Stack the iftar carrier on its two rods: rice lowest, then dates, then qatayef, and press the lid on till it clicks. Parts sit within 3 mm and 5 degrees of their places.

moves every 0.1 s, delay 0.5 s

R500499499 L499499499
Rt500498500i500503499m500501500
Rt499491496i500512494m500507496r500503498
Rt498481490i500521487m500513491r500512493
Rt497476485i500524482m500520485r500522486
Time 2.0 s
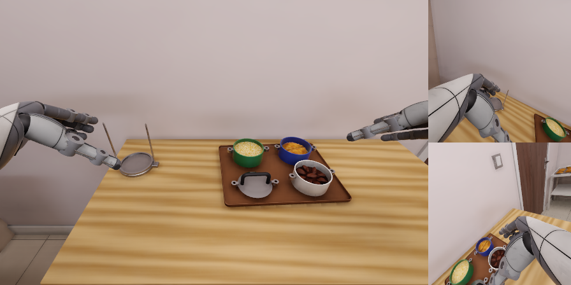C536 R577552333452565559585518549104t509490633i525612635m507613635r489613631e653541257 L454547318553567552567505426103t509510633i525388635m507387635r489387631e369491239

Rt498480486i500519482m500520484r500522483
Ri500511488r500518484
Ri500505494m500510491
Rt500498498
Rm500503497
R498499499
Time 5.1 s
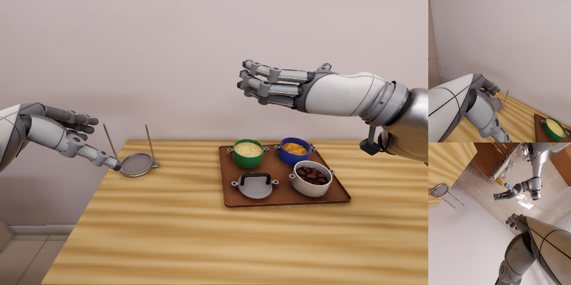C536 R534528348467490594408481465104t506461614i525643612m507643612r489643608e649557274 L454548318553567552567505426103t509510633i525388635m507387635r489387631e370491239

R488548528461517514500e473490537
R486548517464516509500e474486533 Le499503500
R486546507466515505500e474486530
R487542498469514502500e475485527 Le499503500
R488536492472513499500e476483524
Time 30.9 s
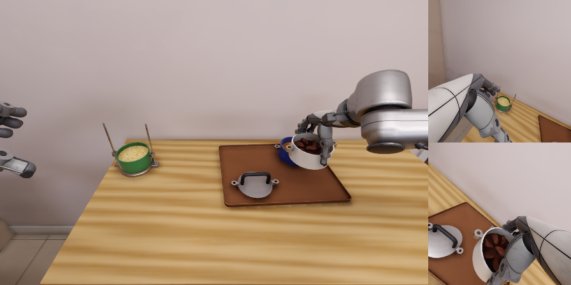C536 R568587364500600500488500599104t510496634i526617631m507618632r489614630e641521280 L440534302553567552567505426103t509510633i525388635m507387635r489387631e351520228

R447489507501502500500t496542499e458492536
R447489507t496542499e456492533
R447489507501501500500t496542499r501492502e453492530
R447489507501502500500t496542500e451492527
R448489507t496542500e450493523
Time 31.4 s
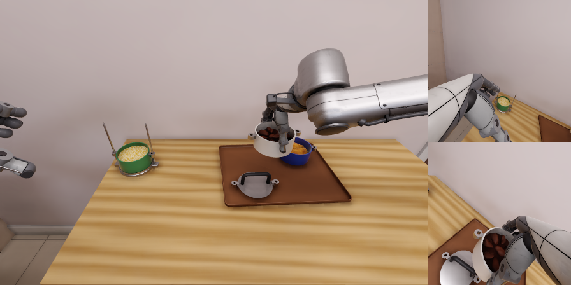C536 R541580368501600500491501600104t510496634i526617631m507618632r489614631e625515301 L440534302553567552567505426103t509510633i525388635m507387635r489387631e351520227

R448488507501502501500t496542499r501494501e450494520
R448489507t496542499e449495517
R448489507501502500500t495542499m501484501
R448489507501502500500t495541499r501492502
R448489507t495541499
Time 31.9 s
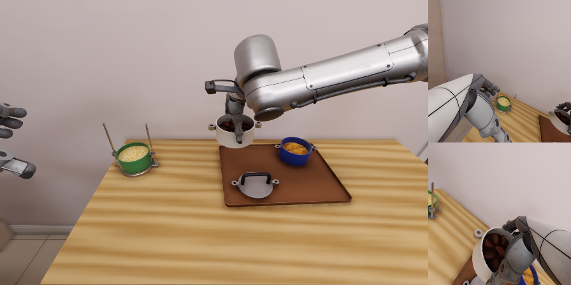C536 R513576373501600500494500600104t510496634i526617631m507618632r489614631e601511318 L440535302553567552567504426103t509510633i525388635m507387635r489387631e351520227

R449489507501501500500t495542499e446499505
R448489507501502500500t495542499r501494501e444500502
R449488507t495542499r501495501e444503500
R449489508501502501500t495542499r501494501e443506497
R449490508501502501500t495542499r501493501e440508494
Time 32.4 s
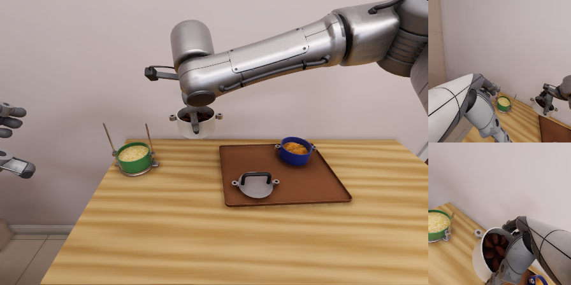C536 R485571377501600500498500600104t510496634i526617631m507618632r489614631e574508326 L440535302553567552567504426103t509510633i525388635m507387635r489387631e352520227

R448491508502502501500t495542500e439511490
R449493507t495542499r501492502e437514487
R450496507502501500500t495542499r501490502
R459500506502502500500t495542499
R472506504t495542499r501493502
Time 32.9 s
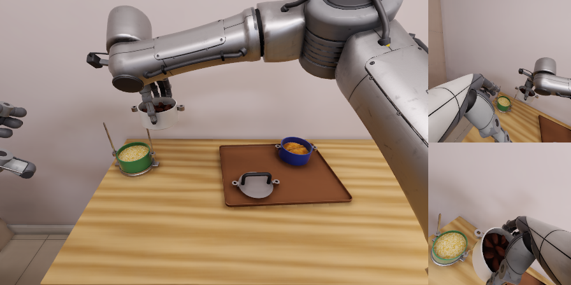C536 R457566382502600499501501600104t510496634i526617631m507618632r489614631e545508327 L440534302553567552567504426103t509510633i525388635m507387635r489387631e352519227

R486507503502502501500t495542499
R497503502t495542499
R502499500t495541499m500484501r501496501
Rt495541499
Rt495541499
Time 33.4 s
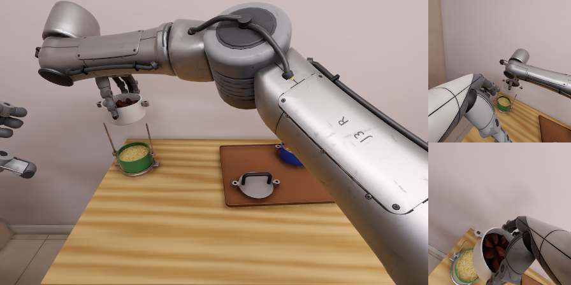C536 R432566386502600500505500600104t510496634i526617631m507618632r489614631e513517320 L440535302553567552567504426103t509510633i525388635m507387635r489387631e353519228

Rt495541500
Rt494541500
Rt494541500i497478505
R503497498t495542499
Rt494542499r502495501
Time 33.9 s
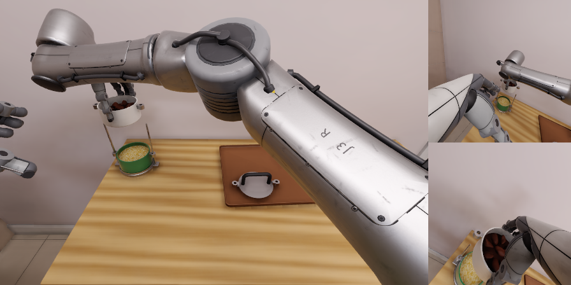C536 R429568386502600501506499600104t510496634i526617631m507618632r489615631e507520318 L441534302553567552567504426103t509510633i525388635m507387635r489387631e352519228

Rt494541499
Rt494541499
R501499499t494541499r501495501
R502505499500499501500t494541500
R503513498t494541500
R503521498501499501500t494541500
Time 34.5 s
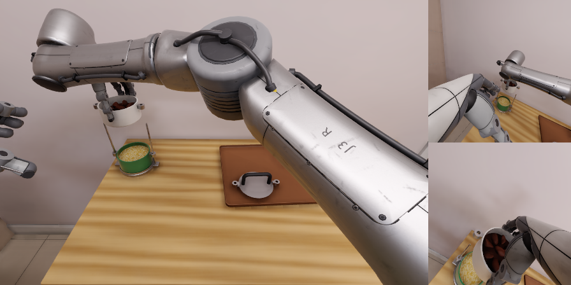C536 R429568386502600501506499600104t510496634i526617631m507618632r489615631e508520318 L441535302553567552567504426103t509510633i525388635m507387635r489387631e352519228

R502524499t494542499e502512505
R502520499t494542499e499510503
R501514498t494541499e498508501
R501511498t494541499e499508500
R502511499t494541500e499508500
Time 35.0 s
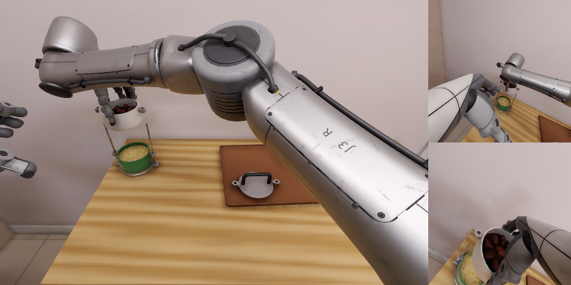C536 R429572386501600501505499600104t510496634i526617631m507618632r489615631e509521319 L441534302553567552567504426103t509510633i525388635m507387635r489387631e352519228

R502515499t494541500m499483502
R501521499t494541500
R501530498t494541499
R502534498t494541499
R502528498t494541499
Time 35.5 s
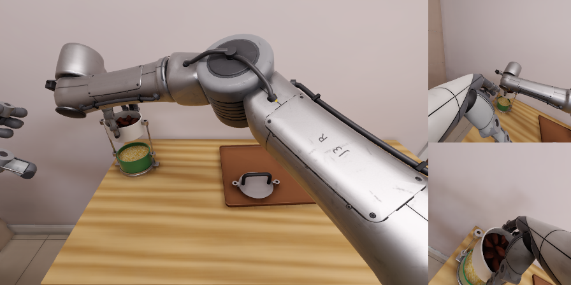C536 R430582386500600502504498600104t510496634i526617631m507618632r489615631e511525321 L440535301553567552567504426103t509510633i525388635m507387635r489387631e352519228

R501517499t494541499
R501509499t494541499
R502504499t494541499m500483501e497502498
R502503499t494541499
R501501499t494541499
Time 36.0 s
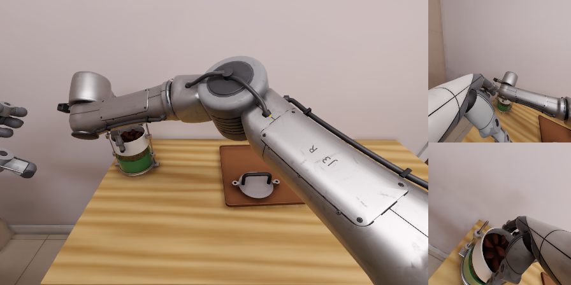C536 R430597386501600501504498600104t510496634i526617631m507618632r489614631e511533323 L440534302553567552567504426103t509510633i525388635m507387635r489387631e352519227

R501500498t494541499
Rt493541499
Rt493541499r501494501
Rt493541499
R501501499t494531501i498484504m500487501r501496501
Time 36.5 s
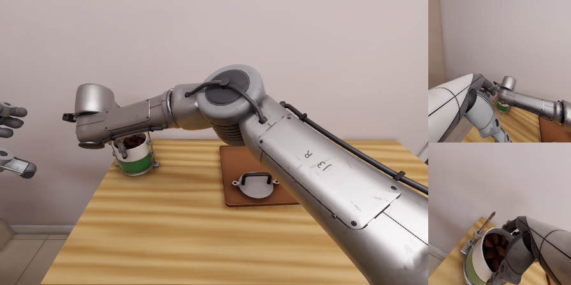C536 R430602387500600502504498600104t510496634i526617631m507618632r489615631e511536323 L440534301553567552567504426103t509510633i525388635m507387635r489387631e352519228

R501500499t498510502i499495502m500496501r501499500
Rt500500501i500501500m500501500r500501500
R501499499t500501500
R501499498t500502500i500500499m500501499r500501499
R501499498t500502500i500500499r500501499
R502496499t500499500i500502498m500503497r500503498
R507488499t499491497i499508494m500507494r500507495
R515481500t498482492i499512491m500510492r500509494
R530481501t498483493i499511492m500508494r500509494
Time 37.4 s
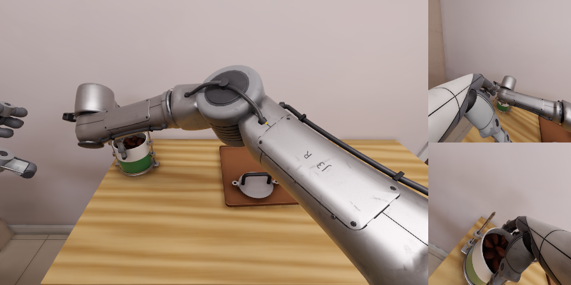C536 R430602387500600501504499600104t509493633i526620630m507620632r489616631e510536323 L440535302553567552567504426103t509510633i525388635m507387635r489387631e352519228

R545486503t499490495i500506496m500504497e545481516
R554492504499500500500i500501500m499500501e551482516
R557497503i500499502m499498502e552485513
R557501503t500499500i500498503m500497503e552491511
R557503503i500497502m500497502e552494508
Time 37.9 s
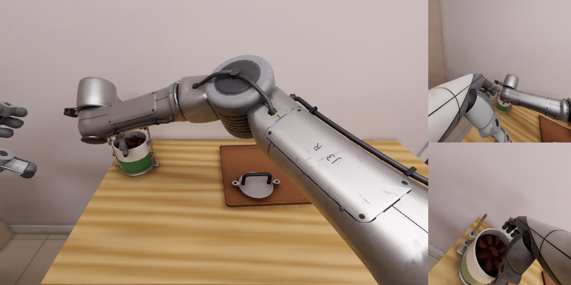C536 R434597387500600502504498600104t508481629i525629622m507628625r489624625e514533325 L441535302553567552567504426103t509510633i525388635m507387635r489387631e352519228

R557505504i500497502e551496505
R558506504i500497502e550499503
R558506504i500498502e549499500
R557505503i500498502e549499497
R556505503e547500495
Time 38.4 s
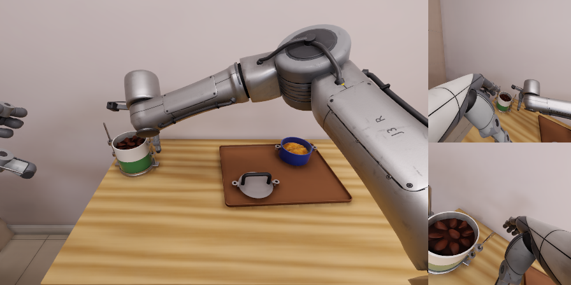C536 R461595388500600502504498600104t507476626i525632623m506628626r489628622e541524332 L440535302554567552567504426103t509510633i525388635m507387635r489387631e352520227

R557505503e547502493
R557505504499500500500e545503491
R557505503e545502488
R556505503e543503486
R556505503e542503484
